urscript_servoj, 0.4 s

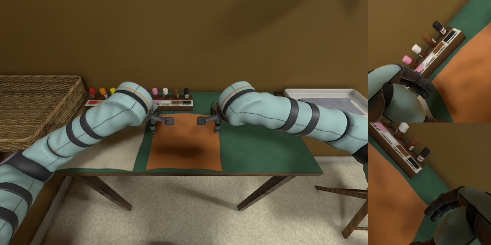R joints 79 52 -56 118 83 -112 114, 539 -102 87, 0 0 -100, 100 0 0, 44, tips 13 11 104, 18 68 105, 3 68 105. L joints 66 39 -39 118 82 -131 112, 538 99 87, 0 0 -100, -100 -1 0, 44, tips 12 -11 104, 18 -68 106, 4 -67 106. Torso joints 145. Base. Head 0 34. Camera 217 0 470, 65 0 -76, 0 -100 0
servoj([1.3852, 0.9000, -0.9800, 2.0651, 1.4452, -1.9631, 1.9842]) # right
rq_move(117) # right
set_thumb([0.013, 0.011, 0.104]) # right
set_index([0.018, 0.068, 0.105]) # right
set_middle([0.003, 0.068, 0.105]) # right
servoj([1.1570, 0.6866, -0.6739, 2.0539, 1.4338, -2.2884, 1.9498]) # left
rq_move(117) # left
set_thumb([0.012, -0.011, 0.104]) # left
set_index([0.018, -0.068, 0.106]) # left
set_middle([0.004, -0.067, 0.106]) # left
set_torso([0.145])
set_base([0.000, 0.000, 0.0000])
set_head([0.0016, 0.5993])

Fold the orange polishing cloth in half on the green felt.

servoj([1.3734, 0.8980, -0.9822, 2.0637, 1.4284, -1.9539, 1.9780]) # right
rq_move(105) # right
set_thumb([0.013, 0.008, 0.104]) # right
set_index([0.018, 0.071, 0.105]) # right
set_middle([0.003, 0.071, 0.105]) # right
servoj([1.1468, 0.6821, -0.6777, 2.0507, 1.4129, -2.2758, 1.9391]) # left
rq_move(106) # left
set_thumb([0.012, -0.008, 0.104]) # left
set_index([0.018, -0.070, 0.106]) # left
set_middle([0.004, -0.070, 0.106]) # left
set_base([0.000, 0.000, -0.0001])
